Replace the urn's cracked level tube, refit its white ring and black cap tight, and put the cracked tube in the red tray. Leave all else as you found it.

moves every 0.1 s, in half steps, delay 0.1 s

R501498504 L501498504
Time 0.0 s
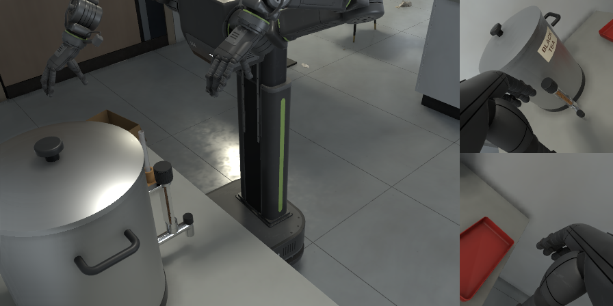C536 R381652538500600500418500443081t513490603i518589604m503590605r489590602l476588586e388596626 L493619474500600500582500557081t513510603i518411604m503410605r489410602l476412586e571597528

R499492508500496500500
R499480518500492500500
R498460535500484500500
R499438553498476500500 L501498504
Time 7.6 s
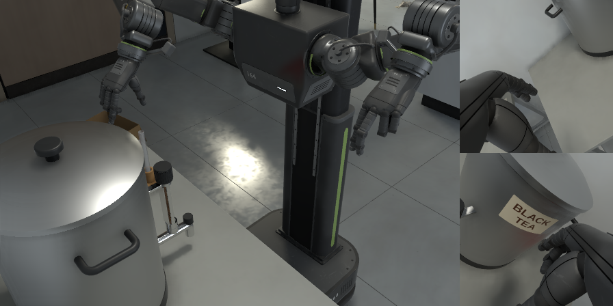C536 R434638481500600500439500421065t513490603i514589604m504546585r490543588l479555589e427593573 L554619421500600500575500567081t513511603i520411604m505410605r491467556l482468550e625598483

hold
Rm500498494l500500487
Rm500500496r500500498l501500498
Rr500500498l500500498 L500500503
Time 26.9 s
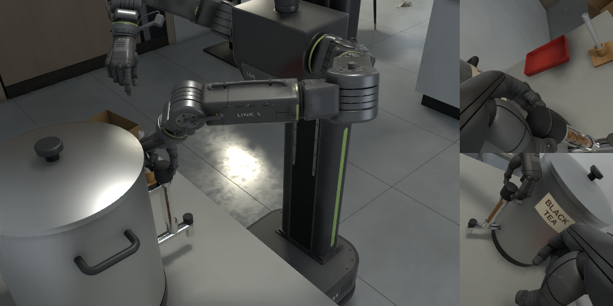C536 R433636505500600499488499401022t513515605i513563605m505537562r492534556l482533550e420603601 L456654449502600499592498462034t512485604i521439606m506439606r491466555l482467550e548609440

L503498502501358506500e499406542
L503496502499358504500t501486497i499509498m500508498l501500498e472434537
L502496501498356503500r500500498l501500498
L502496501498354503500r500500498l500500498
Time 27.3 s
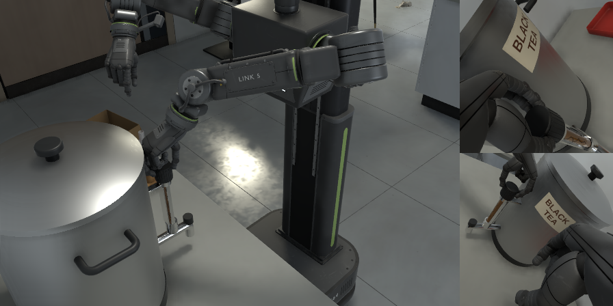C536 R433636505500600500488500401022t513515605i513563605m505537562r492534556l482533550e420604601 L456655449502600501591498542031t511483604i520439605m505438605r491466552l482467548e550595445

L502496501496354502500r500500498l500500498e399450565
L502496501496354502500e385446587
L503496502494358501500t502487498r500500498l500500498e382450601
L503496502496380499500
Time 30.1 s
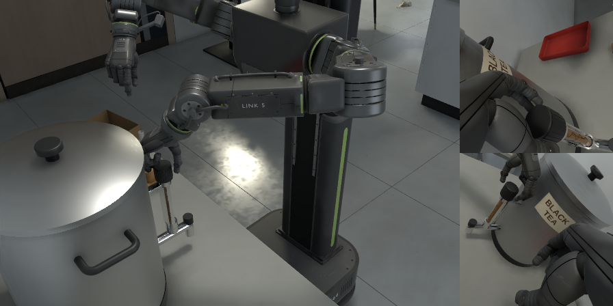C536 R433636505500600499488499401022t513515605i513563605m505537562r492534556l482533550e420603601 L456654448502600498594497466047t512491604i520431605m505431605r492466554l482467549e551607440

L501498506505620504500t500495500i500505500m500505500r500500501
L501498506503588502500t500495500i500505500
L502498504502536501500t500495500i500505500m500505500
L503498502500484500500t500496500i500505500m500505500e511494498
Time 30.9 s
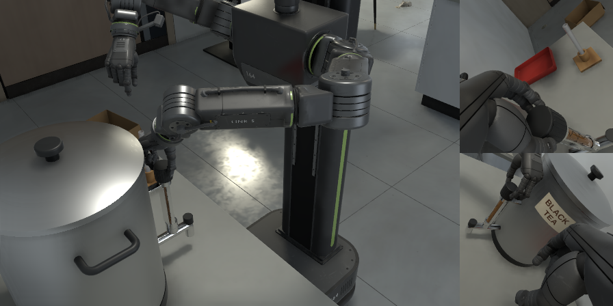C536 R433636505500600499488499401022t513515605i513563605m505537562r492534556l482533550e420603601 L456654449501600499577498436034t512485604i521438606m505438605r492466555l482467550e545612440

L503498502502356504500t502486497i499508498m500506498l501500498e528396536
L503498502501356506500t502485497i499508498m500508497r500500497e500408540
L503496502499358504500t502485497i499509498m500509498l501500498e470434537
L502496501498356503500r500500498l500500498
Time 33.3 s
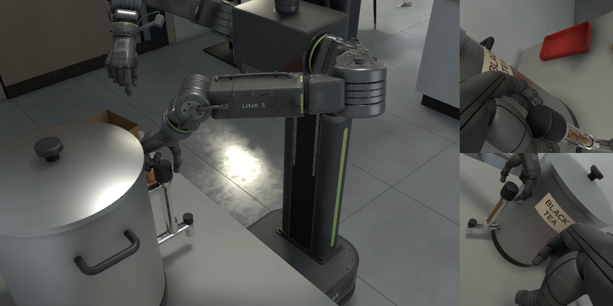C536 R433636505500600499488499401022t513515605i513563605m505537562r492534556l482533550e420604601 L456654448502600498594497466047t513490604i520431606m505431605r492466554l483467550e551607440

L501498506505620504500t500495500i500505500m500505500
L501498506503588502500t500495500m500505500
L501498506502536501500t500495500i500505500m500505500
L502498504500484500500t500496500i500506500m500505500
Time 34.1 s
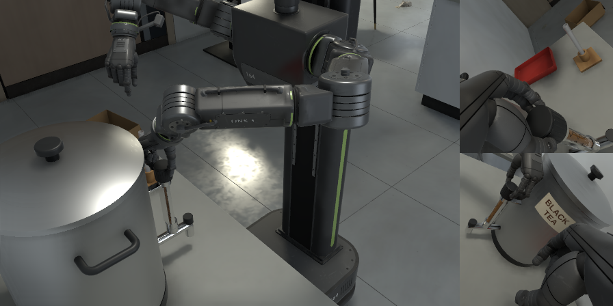C536 R433636505500600499488499401022t513515605i513563605m505537562r492534556l482533550e420604601 L456654449502600499583498444034t512485605i521438606m506439606r492466555l483467550e545612440

L503498502502358504500t502486497i499509498m500507497r500500497l500500498
L503498502502356504500t502485497m499508497e499406542
L503498502499356504500l500500498e472434537
L503496502498354503500r500500498l501500498
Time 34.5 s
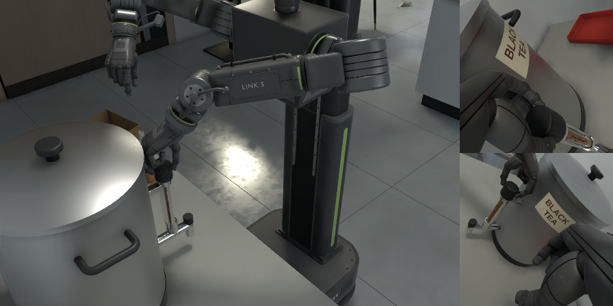C536 R433636505500600500488500401022t513515605i513563605m505537562r492534556l482533550e420604601 L456654449502600501597497522032t511483604i520439605m505439605r492466552l482467548e552597444

L502496501496354505500t503487498i499509498r500500498
L502496501495354504500r500500498l500500498e399450565
L502498501496354502500e385446587
L502498501494358501500m500508498r499500498l500500498e380450600
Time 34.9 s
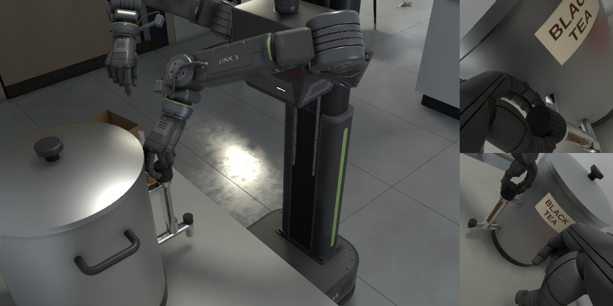C536 R433636505500600500488500401022t513515605i513563605m505537562r492534556l482533550e420603601 L456654449501600502549498587032t512483604i521439605m505439605r492466550l483467546e541589451

L502496501496380499500
L502496501496408499500e422486567
L502496501497444500500r500499499l500499499
hold
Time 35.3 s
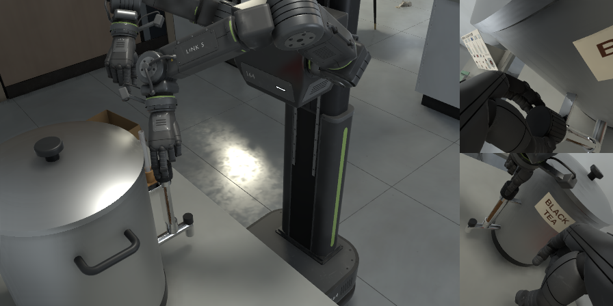C536 R433636505500600499488499401022t513515605i513563605m505537562r492534556l482533550e420603601 L456654449501600501486499599032t511483604i521439605m505439605r492467549l482467544e525583465

hold
hold
Lm500507498r500499499l500499499
hold
Lt501493499i499504499m500504499
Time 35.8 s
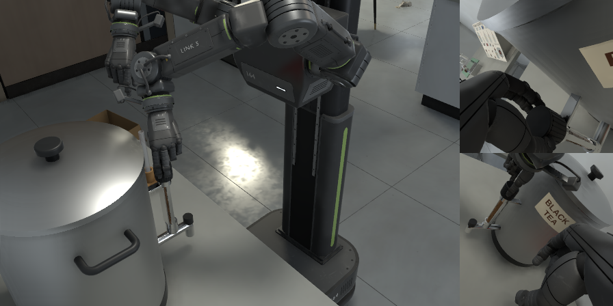C536 R433636505500600499488499401022t513515605i513563605m505537562r492534556l482533550e420603601 L456654449500600500479500598032t511483604i521439605m505439605r492465547l482465543e522582467

L503498502500504500500t500501500i500501500m500501500r500501501l500501501
L503498502500514500500i500499500m500499500l500501501
L503498502500530500500t500502500i500498500m500498500
L503498502500558500500t500502500i500498500m500498500e540490480
L503498500500594500500t500503500i500498500m500497500
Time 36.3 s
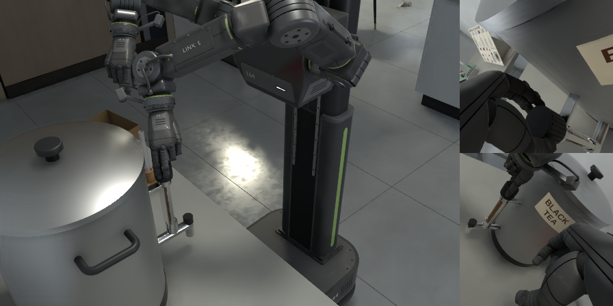C536 R433636505500600499488499401022t513515605i513563605m505537562r492534556l482533550e420603601 L456654449501600500486500599035t511485604i521437605m505437605r492466548l482466544e523582467

L503500500500622500500t501505500i500494500m500495500r500500502l501501502e596526422
L504500501502636501500m500495500r500499504l501502502e611558398
L506498499500642503500i499496500r500500504l501501504
L504498498500644503500l500500503
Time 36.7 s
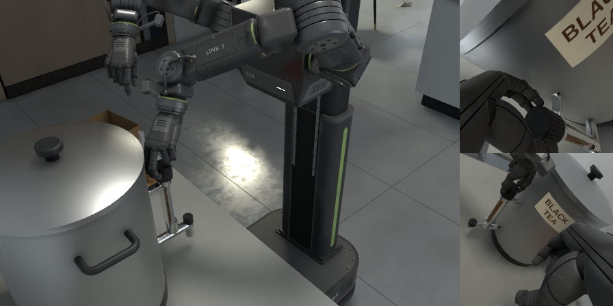C536 R433636505500600499488499401022t513515605i513563605m505537562r492534556l482533550e420604601 L455654449501600500546499589044t512489604i521432605m505432606r492466550l482467545e537584456

L504498498500644503500r500500502l500500502
L503498500500644503500r500500502l500500502
L502498497500642503500
L501498496500642503500r500500502e494594465
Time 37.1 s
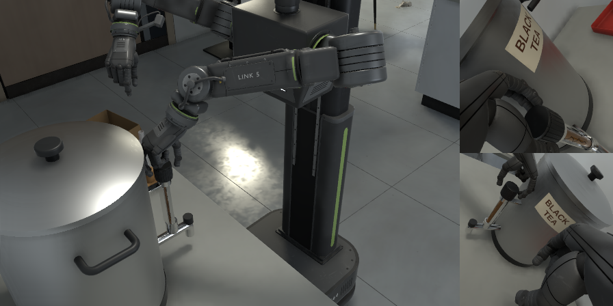C536 R433636505500600499488499401022t513515605i513563605m505537562r492534556l482533550e420604601 L456654449502600500593498536047t512490604i520431605m505431606r492466553l482467548e551597444

L500498497502644504500l500500501
L500498500505646504500e432570494
L500498503505632504500t500495500i500505500m500505500
L501498506505608504500e421530516
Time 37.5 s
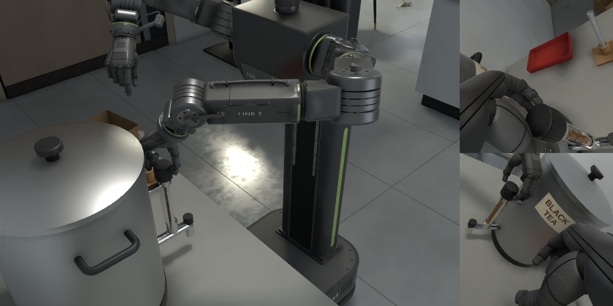C536 R433636505500600499488499401022t513515605i513563605m505537562r492534556l482533550e420604601 L456654448502600499585497447047t512490604i520431605m505431606r492466555l482468550e547611439

Lt500495500i500505500m500505500
L502498504502510501500t500496500i500505500m500505500
L503498502499454502500t500496500i500505500m500505500
L504498501497408500500t500501500i500505500m500505500e566468489
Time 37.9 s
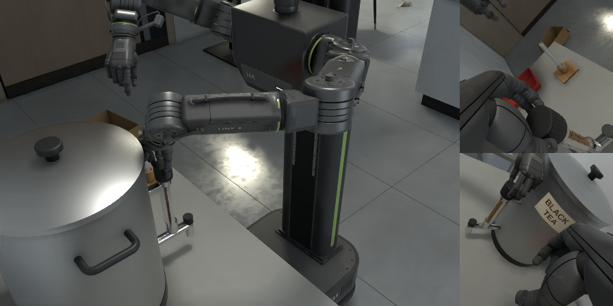C536 R433636505500600499488499401022t513515605i513563605m505537562r492534556l482533550e420604601 L455654449500600500554500416036t512486604i520437605m505437606r492466555l482468550e539615441

L504498501499378502500t501500500i500501500m500501500
L504498501500362503500t502494499i500503499m500503498e567424510
L502498501502358504500t502488498i499506498m500506497r500500497l501500498
L503498502502358504500t501485497i499508498m500509497
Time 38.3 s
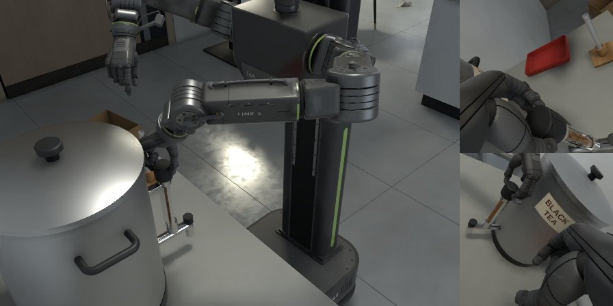C536 R433636505500600499488499401022t513515605i513563605m505537562r492534556l482533550e420603601 L456654449502600499592498462034t512485604i520438606m505438606r492466555l482468550e550607440

L503496502500358503500m500508498e484424538
L503496502499356504500i499508499m500508498r500500498l501500498
L502496501498354503500m500509498r500500498
L503496500496354505500t503487498r500500498l500500498
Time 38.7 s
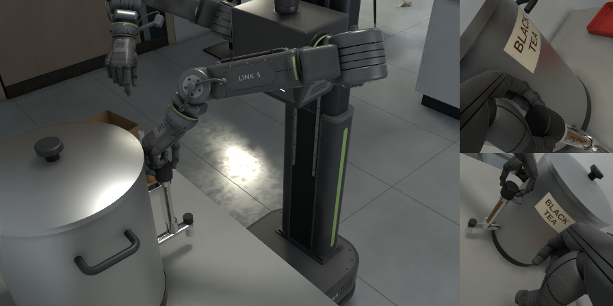C536 R433636505500600500488500401022t513515605i513563605m505537562r492534556l482533550e420604601 L456654449502600501595497532031t511482604i521439605m505438605r492466553l483468548e550593446

L503496500496354502500r500500498l500500498e393454570
L502498501497354500500e379448595
L502496501496368499500r500500498l500499498e387460595
L503496502496394499500e410480577
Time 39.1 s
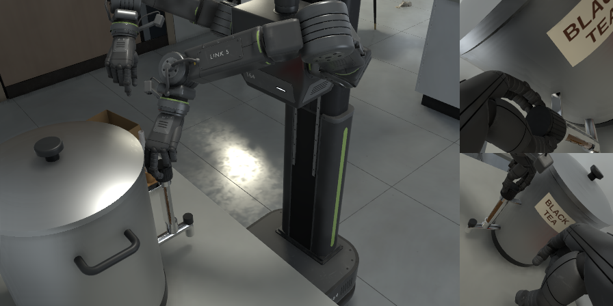C536 R433636505500600499488499401022t513515605i513563605m505537562r492534556l482533550e420603601 L456654449500600502530498596031t513483604i521440605m505439605r492466550l483468545e534585457

L503496502t501493499i499504499m500504499
L503496502498490499500t501500500i500499500m500501500r500500501l500501501e486492519
L503498502500546500500t501501500m500499500l500501501
L503498502500592500500t501501500i500498500m500498500
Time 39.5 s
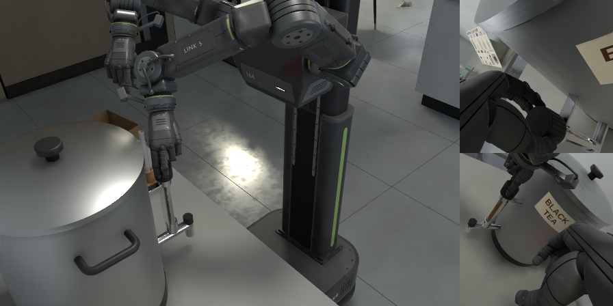C536 R433636505500600499488499401022t513515605i513563605m505537562r492534556l482533550e420603601 L456654449500600500486500599032t512484604i521440605m505439606r492466549l482467544e524582466

L503498502500622500500t500502500i500498500e595526419
L503498502500638500500t499503500i500497500m500498500e610556400
L503498500500642500500t499506500i500493500m500493499r500500502l500500501
L504498498500644503500t499504500i499494500m500493499r500500503
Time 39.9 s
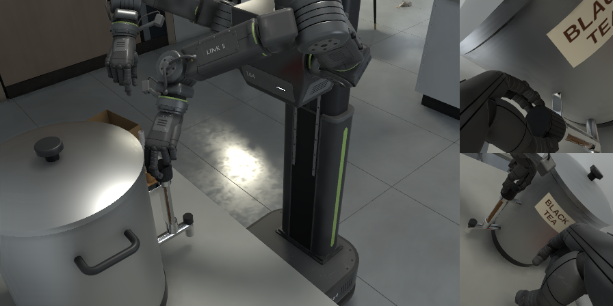C536 R433636505500600499488499401022t513515605i513563605m505537562r492534556l482533550e420603601 L456654449501600500536499593037t513486605i521437606m505436606r492466550l482468545e537584456

L504498498500644503500i499496500m500495499r500500503l500499503
L504498498500644503500t500501500m500499500r499500503
L502498497500644503500m500501500
L501498496502644504500r500500502l500500501
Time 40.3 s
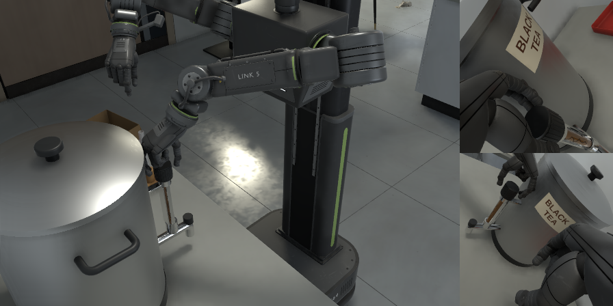C536 R433636505500600499488499401022t513515605i513563605m505537562r492534556l482533550e420603601 L456654449502600500593498536047t513490605i520431606m505430605r492466553l482467547e551597444

L501498498502644504500l500500501e461586478
L500498500503644502500r500500501l500500501e431566496
L500498503505632504500t500495500i500505500m500505500l500500502
L501498506505608504500e416530515
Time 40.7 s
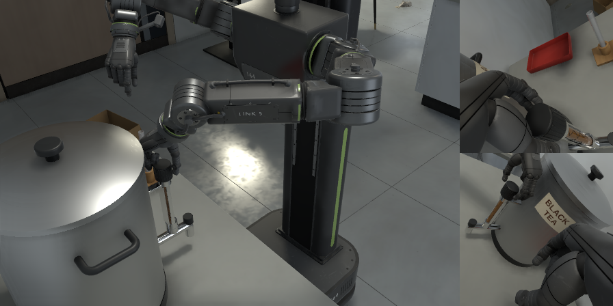C536 R433636505500600499488499401022t513515605i513563605m505537562r492534556l482533550e420604601 L456654448502600498590497456047t513491605i520431606m505431605r492466555l482467549e548611440

L501498506503562502500t500495500i500505500m500505500
L502498504502510501500t500496500i500506500m500505500
L503500502500456500500t500496500i500506500m500505500
L504498501498408499500t500496500i500506500m500505500
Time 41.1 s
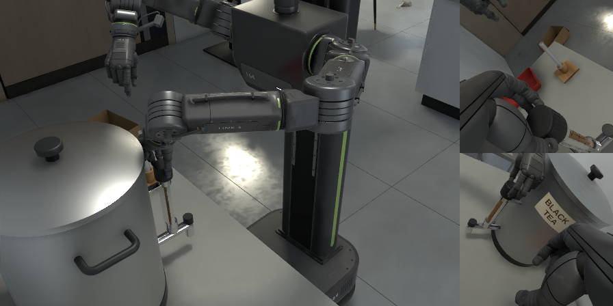C536 R433636505500600499488499401022t513515605i513563605m505537562r492534556l482533550e420604601 L455654449500600500554500416036t513486605i520437606m505436605r492466555l482467550e539614441

L504498501499378502500t500499500i500502500m501500500e578446496
L502498501500362503500t501494499i499504499m500503499r500500499l501500499
L503498502502358504500t502489498i499507498m500506498r500500497l501500498
L503498502502356504500t502485497i499509498m499508498
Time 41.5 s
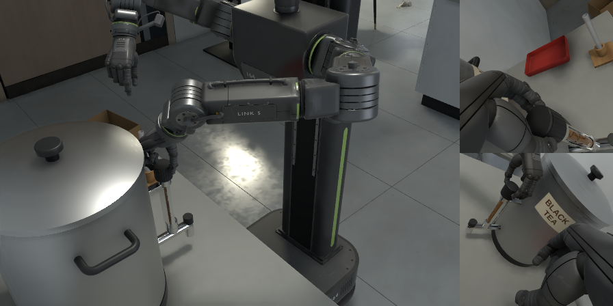C536 R433636505500600499488499401022t513515605i513563605m505537562r492534556l482533550e420604601 L456654449502600499592498462034t512484605i520438606m506438605r492466555l482467550e550607440

L503498502499356504500t502486497l501500498e485424536
L503496502499356504500r500500498l500500498
L502496501498356503500i498509498r500500498
L502496501498354503500r500500498l500500498
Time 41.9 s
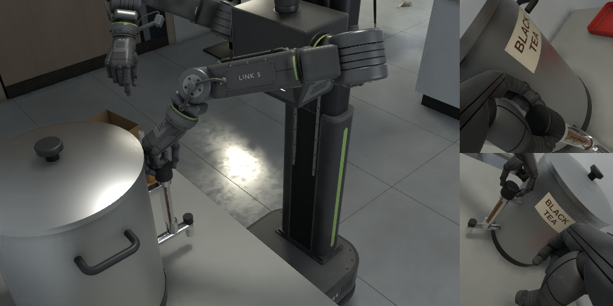C536 R433636505500600499488500401022t513515605i513563605m505537562r492534556l482533550e420603601 L456654449502600501595498532031t512482604i521439605m505438605r492466553l483467548e550593446

L500496500496354502500t502488497r500500498e391452573
L502496501494354501500e380446597
L502494501496368499500t501487497r500500498l500499498e390458597
L502490501496394499500
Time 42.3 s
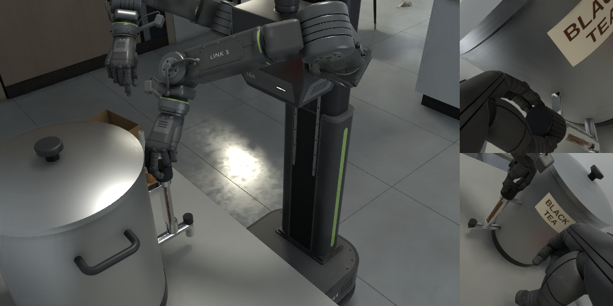C536 R433636505500600500488500401022t513515605i513563605m505537562r492534556l482533550e420603601 L456654449500600502530498595031t513483604i520439605m505439605r492467550l482467546e534585457

L500490503497428500500e438490556
L503492502497460500500t501486497r500499499l500499498
L504496501
hold
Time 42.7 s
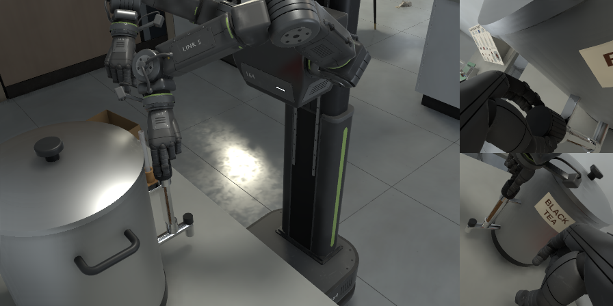C536 R433636505500600499488499401022t513515605i513563605m505537562r492534556l482533550e420603601 L455653449500600501483499599031t513483604i520439605m505439605r492467549l482466544e523582467

hold
Lr500499499
hold
hold
hold
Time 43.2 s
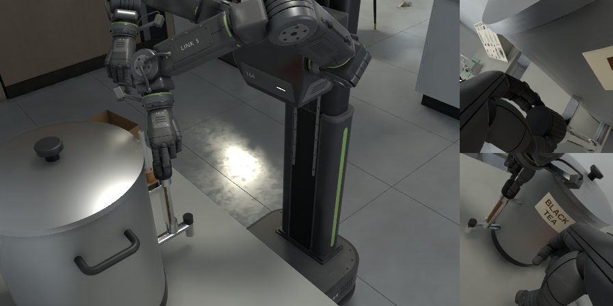C536 R433636505500600499488499401022t513515605i513563605m505537562r492534556l482533550e420603601 L456653449500600500479500598031t513483604i520439605m505439605r492465547l482465543e522581468

L503500500
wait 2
L503484500t500485497r499499500
L504468501500502500500e506486512
L508452499500504500500e514476515
L514448495500510500500e524474511
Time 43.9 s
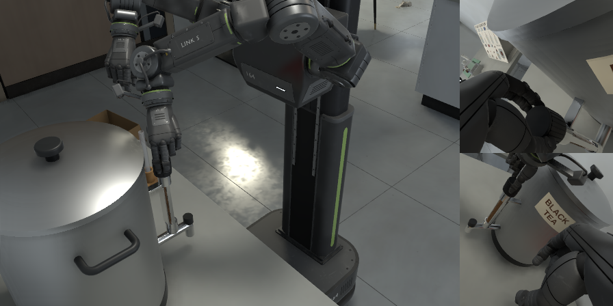C536 R433636505500600499488499401022t513515605i513563605m505537562r492534556l482533550e420603601 L456650449500600500479500598031t512483604i520440605m505439605r491464547l482465543e523581469

L524456485500524500500e542476494
L535472476500536500500e561480478
L544484471500544500500
R505498496 L548490469500548500500
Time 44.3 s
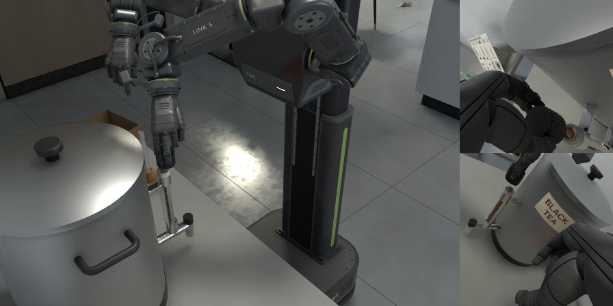C536 R433636505500600499488499401022t513515605i513563605m505537562r492534556l482533550e420604601 L458644447500600500490500599031t512483604i520440605m505439605r491464547l482465543e529576469

R510502487 L548490469500550500500
R514504471 L548492469500550500500
R526510442e502482437 L547492470500550500500e592524447
R536516415e505478409 L548492469500550500500e593538442
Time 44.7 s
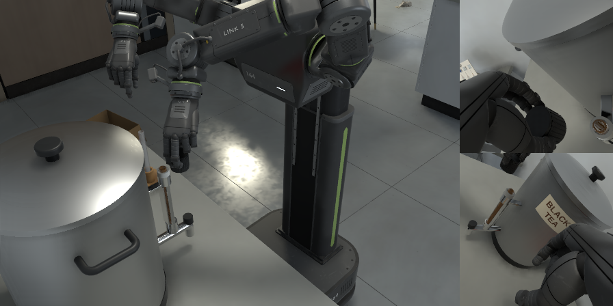C536 R434637502500600500488500401022t513515605i513563605m505537562r492534556l482533550e420603599 L467642441500600500522500598031t512483604i520440605m505439605r491464547l482465543e544575462

R546520395e511480388 L548492469500550500500t502485497m501507497e594554438
R549524384500500500500e517486378 L548494469500550500500e592560444
R551524381 L548494469500550500500e590570447
R551524381 L547492470500550500500e585572456
